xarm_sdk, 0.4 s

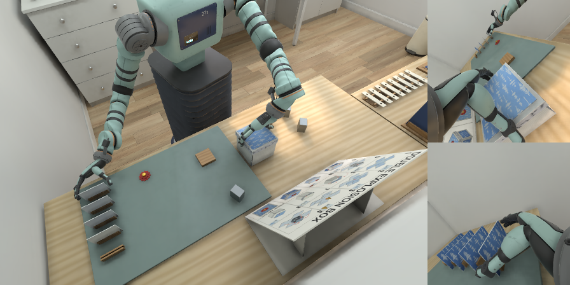R 307 -649 51, 95 -23 -22, -23 -97 3, 81, tips 13 -16 100, 18 95 101, 3 96 102. L 535 -90 94, 0 0 -100, 18 98 0, 81, tips 13 30 91, 18 -108 91, 3 -109 93. Base. Camera 850 -494 740, -49 34 -80, 63 77 -7
right.set_servo_cartesian([306.7, -649.2, 51.2, 173.3, -76.9, -6.5])
right.set_gripper_position(850)
right.move_thumb(12.9, -16.0, 99.8)
right.move_index(17.7, 94.9, 100.9)
right.move_middle(3.4, 95.5, 102.1)
left.set_servo_cartesian([534.6, -90.4, 94.1, -179.9, -0.2, 169.8])
left.set_gripper_position(850)
left.move_thumb(12.9, 29.7, 91.3)
left.move_index(18.1, -107.6, 91.2)
left.move_middle(3.3, -108.5, 92.8)
base.move(0.0, 0.0, 0.0)

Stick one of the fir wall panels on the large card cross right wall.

right.set_servo_cartesian([310.7, -650.5, 49.2, 173.5, -76.8, -6.8])
right.move_thumb(12.9, -16.0, 100.2)
right.move_index(17.7, 93.4, 101.4)
right.move_middle(3.4, 94.0, 102.6)
left.set_servo_cartesian([534.4, -90.6, 94.1, -179.9, -0.2, 169.8])
left.set_gripper_position(849)
left.move_thumb(12.9, 28.8, 91.8)
left.move_index(18.1, -107.4, 91.4)
left.move_middle(3.3, -107.0, 93.8)
